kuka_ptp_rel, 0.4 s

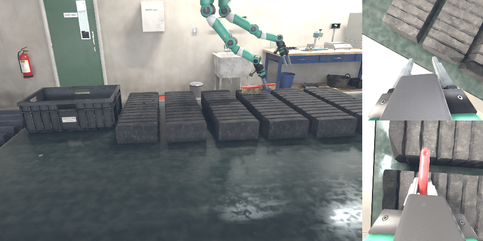R joints -8 33 33 13 -45 -31, 475 -95 167, 35 21 -91, 52 -86 0, 22. L joints 10 53 24 19 -54 -42, 586 232 301, 44 -20 -88, -41 -91 0, 52. Torso joints 506. Base. Camera 828 -2214 702, -44 82 -37, 88 47 -2

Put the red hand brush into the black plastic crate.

R: PTP_REL {A1 6.66, A2 2.89, A3 2.01, A4 0.65, A5 -5.23, A6 -2.42}
R: GRIP(0.2)
L: PTP_REL {A1 0.01, A2 -0.02, A3 0.05, A4 -0.01, A5 -0.03, A6 0.00}
